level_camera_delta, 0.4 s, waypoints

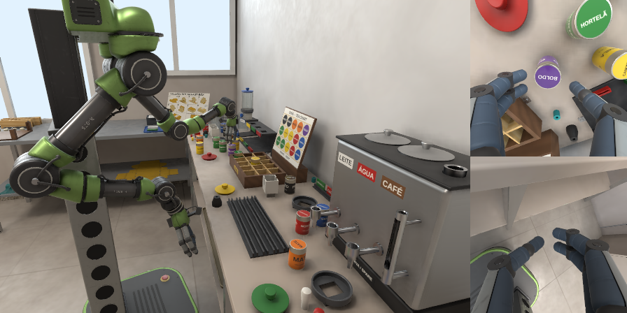R -144 618 772, 41 78 -47, -10 -48 -87, 12, tips 0 -15 146, 12 14 147, -12 14 147. L -19 470 1619, -1 100 0, 41 1 91, 61, tips 0 39 145, 12 -39 147, -12 -38 147. Base. Camera 1358, 0 34 94, 100 0 0

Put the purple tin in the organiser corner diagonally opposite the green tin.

R500500500500500500499t500500500i500499500m500500500 L501533499500500499501t500500500i500500500m500500500
